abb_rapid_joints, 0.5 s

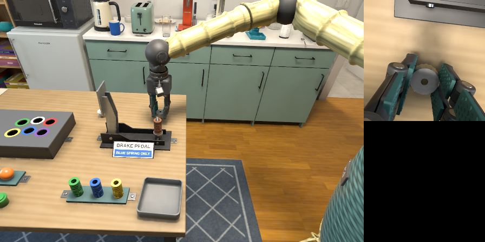R joints 102 33 68 95 99 74 -57, 773 -94 897, 0 0 -100, 90 44 0, 31. Torso joints 621. Camera 278 444 1402, 47 -65 -60, -79 -61 3
MoveAbsJ [101.9,32.5,67.7,95.3,99.4,74.0,-56.8], vmax, fine, tool0;
g_MoveTo 31.0;
Set_torso [621.3];

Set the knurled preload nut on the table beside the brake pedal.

MoveAbsJ [100.6,32.3,66.7,95.1,98.1,72.3,-55.1], vmax, fine, tool0;
g_MoveTo 0.2;
